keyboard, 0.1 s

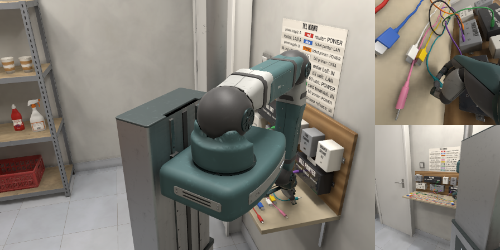R 384 771 961, 45 89 -7, 13 1 99, 0, tips 17 36 106, 19 55 108, 6 44 65. Base. Camera 1664, -1 41 91, 100 3 0

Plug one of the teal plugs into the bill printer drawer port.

> a1 r9 s2 k3 q2
